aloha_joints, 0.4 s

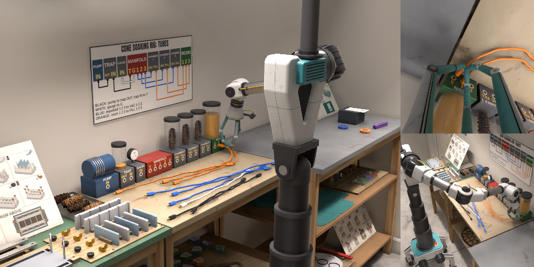R joints 63 52 -74 66 75 -67 -80, 674 -510 883, 19 1 -98, -5 100 0, 1, tips 0 -12 199, 2 4 200, -4 2 197. Torso joints 477. Base. Camera -890 1451 1634, 64 -72 -26, -75 -66 0
[1.093, 0.909, -1.291, 1.143, 1.308, -1.163, -1.389, 0.01, 0.000, -0.012, 0.199, 0.002, 0.004, 0.200, -0.004, 0.002, 0.197, 0.477, 0.000, 0.000, 0.000]

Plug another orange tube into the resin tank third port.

[1.107, 0.875, -1.290, 1.081, 1.319, -1.172, -1.445, 0.04, 0.000, 0.002, 0.195, -0.015, -0.009, 0.191, 0.007, -0.004, 0.192, 0.477, 0.000, 0.000, 0.000]
